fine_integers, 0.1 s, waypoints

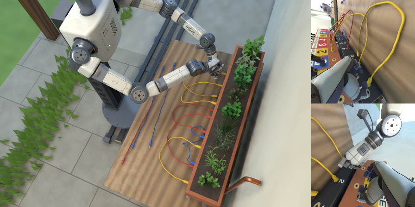R 727 72 165, 71 -4 -70, 6 100 0, 16, tips 17 25 106, 17 68 108, 6 43 74, -10 40 66, -21 39 60. L 723 152 60, 68 10 -73, 8 97 21, 16, tips 17 -25 107, 17 -69 108, 6 -43 74, -10 -40 66, -21 -39 59. Base. Camera 746 -736 1422, -23 37 -90, 94 32 -10
72659,7205,16521,682,23509,-245,1566,1726,2507,10610,1710,6822,10781,617,4325,7389,-986,3982,6626,-2132,3900,6006,72251,15213,6029,1966,23847,2108,1560,1717,-2538,10675,1727,-6870,10758,631,-4326,7432,-973,-3992,6574,-2100,-3944,5932,0,0,0

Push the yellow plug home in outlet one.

72639,7227,16551,680,23511,-245,1616,1705,2474,10630,1735,6900,10765,617,4359,7372,-1002,3984,6614,-2107,3890,6053,72276,15209,6063,1941,23981,2147,1571,1772,-2452,10655,1725,-6863,10762,634,-4352,7345,-978,-3982,6573,-2164,-3948,5971,-27,14,1
